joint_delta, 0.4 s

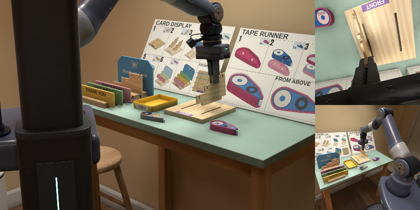R joints 64 55 59 -6 65 -7, 299 -531 121, -8 -7 -99, 81 58 -10, 5. Torso joints 541. Base. Camera -1267 -36 514, 94 -18 -28, -19 -98 -1

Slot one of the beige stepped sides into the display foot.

R498529494499478505495 B500500500
